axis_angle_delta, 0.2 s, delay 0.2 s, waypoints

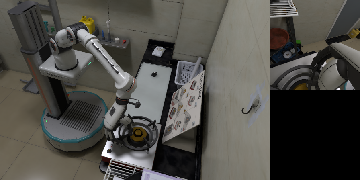R 701 -455 144, 40 0 -92, -63 -73 -27, 47, tips 21 32 177, 34 99 178, 9 102 178, -15 61 79, -31 60 72. Camera 913 -974 1060, -21 67 -71, 94 33 3

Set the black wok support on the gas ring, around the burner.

position: -0.1 0.2 -1.8; rotation: 0.99 0.17 0.00 1.1; gripper: 3.3; thumb: 0.5 4.5 -1.5; index: -0.2 -2.2 -0.6; middle: -0.1 -2.4 -0.8; ring: 0.0 0.1 0.0; little: 0.1 -0.1 0.1
